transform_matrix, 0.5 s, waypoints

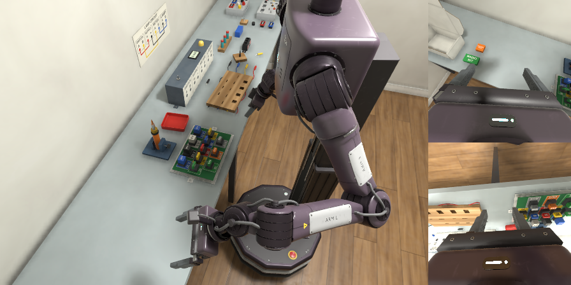R 194 -230 133, 39 -11 -92, 26 96 0, 56. L 397 455 322, 75 2 -66, 4 -100 1, 110. Base. Camera 269 721 1051, 6 -63 -77, -100 -6 -3
right matrix: -0.884 0.262 0.387 0.194 0.239 0.965 -0.109 -0.230 -0.402 -0.003 -0.916 0.133; gripper: 0.056
left matrix: 0.663 0.036 0.748 0.397 0.028 -0.999 0.023 0.455 0.748 0.006 -0.663 0.322; gripper: 0.110
base: 0.000 0.000 0.000

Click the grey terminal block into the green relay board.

done
